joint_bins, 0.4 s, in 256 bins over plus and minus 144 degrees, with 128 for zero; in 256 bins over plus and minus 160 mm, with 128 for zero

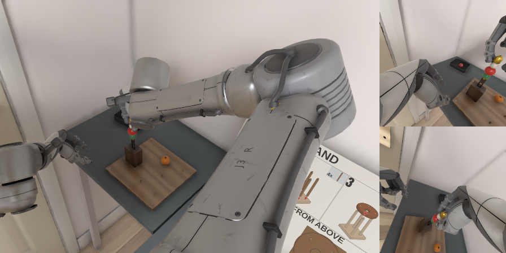R joints 96 35 -109 99 56 -30 64, 672 51 180, 0 -2 -100, 70 71 -2, 21, tips 15 32 134, 26 69 135, 6 70 136, -11 43 70. L joints 13 32 -46 120 -15 -75 118, 585 150 89, 47 -48 -74, -71 -70 0, 15, tips 15 -29 134, 16 -73 136, 7 -47 80, -11 -43 71. Torso joints 783. Base. Camera 128 -264 737, 72 20 -67, 35 -93 10

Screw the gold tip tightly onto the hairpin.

130 127 129 123 165 134 81 52 128 128 128 128 128 128 128 128 128 128 128 129 128 128 128 128 128 128 128 38 128 128 128 128 128 128 128 128 128 128 128 128 128 128 128 128
